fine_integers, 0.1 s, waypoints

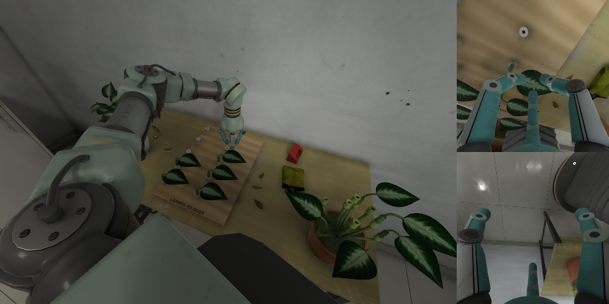R 252 -434 199, 0 1 -100, 17 99 1, 142, tips 0 -82 147, 71 41 147, -71 41 147. L 545 415 141, 0 0 -100, 94 -34 0, 28, tips 0 22 147, 19 -11 147, -19 -11 147. Base. Head 40 46. Camera 85 47 700, 53 45 -72, 64 -77 0
25214,-43375,19873,-2611,-31303,-101,14210,0,-8183,14668,7072,4082,14673,-7072,4081,14673,54474,41490,14071,-25723,-18026,4,2809,0,2237,14708,1890,-1105,14681,-1907,-1072,14671,0,0,0,6978,8061

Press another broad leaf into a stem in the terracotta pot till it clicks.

25239,-43303,19918,-2477,-31344,-55,14210,0,-8180,14669,7068,4080,14675,-7068,4079,14675,54473,41580,14013,-25663,-18157,23,2805,0,2228,14709,1925,-1114,14693,-1857,-1105,14683,301,-1377,440,6977,8060
